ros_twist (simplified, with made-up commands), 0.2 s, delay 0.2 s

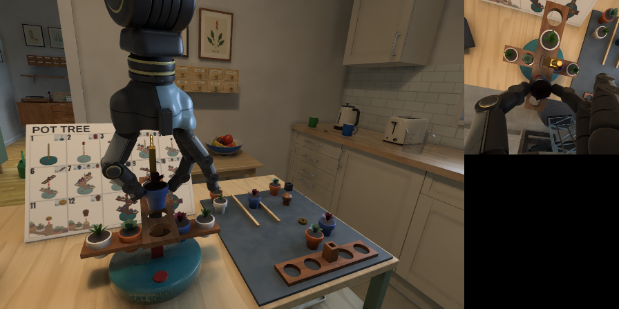R 654 264 225, 20 -6 -98, -9 -99 4, 38, tips 0 -33 176, 30 108 171, 0 28 178, -30 94 177. Camera 285 389 399, 75 -59 -29, -60 -80 5

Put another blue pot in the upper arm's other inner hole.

twist: {linear: {x: -0.002, y: 0.001, z: -0.003}, angular: {x: 0.00, y: 0.00, z: 0.00}}
gripper: {position: 0.023}
thumb: {thumb_x: 0.000, thumb_y: 0.000, thumb_z: 0.000}
index: {index_x: 0.000, index_y: 0.000, index_z: 0.000}
middle: {middle_x: 0.000, middle_y: 0.000, middle_z: 0.000}
ring: {ring_x: 0.000, ring_y: 0.000, ring_z: 0.000}
